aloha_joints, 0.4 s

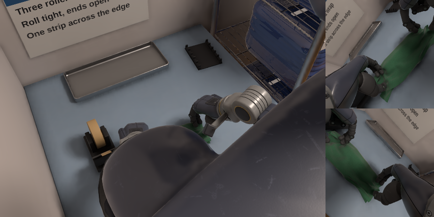R joints 23 -12 -45 112 -13 -64 6, 393 -57 875, 5 1 -100, 97 23 5, 22, tips 15 28 124, 23 66 125, 6 66 125, -10 40 66, -22 40 59. L joints 1 -12 -10 115 1 -63 -13, 402 135 875, 7 6 -100, -95 32 -5, 23, tips 15 -28 124, 24 -65 125, 7 -66 125, -10 -40 66, -21 -39 59. Torso joints 659. Base. Camera -54 265 1643, 57 -25 -78, -44 -90 -3
[0.023, -0.211, -0.176, 2.005, 0.022, -1.101, -0.223, 0.24, 0.015, -0.028, 0.124, 0.024, -0.065, 0.125, 0.007, -0.066, 0.125, -0.010, -0.040, 0.066, -0.021, -0.039, 0.059, 0.398, -0.213, -0.785, 1.954, -0.230, -1.109, 0.113, 0.23, 0.015, 0.028, 0.124, 0.023, 0.066, 0.125, 0.006, 0.066, 0.125, -0.010, 0.040, 0.066, -0.022, 0.040, 0.059, 0.659, 0.000, 0.000, 0.000]

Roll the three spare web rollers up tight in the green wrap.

[0.023, -0.211, -0.176, 2.010, 0.021, -1.106, -0.222, 0.24, 0.015, -0.028, 0.124, 0.024, -0.066, 0.125, 0.006, -0.066, 0.125, -0.010, -0.040, 0.066, -0.021, -0.039, 0.059, 0.397, -0.213, -0.786, 1.959, -0.230, -1.114, 0.113, 0.24, 0.015, 0.028, 0.125, 0.023, 0.066, 0.125, 0.006, 0.066, 0.125, -0.010, 0.041, 0.066, -0.021, 0.039, 0.060, 0.659, 0.000, 0.000, 0.000]
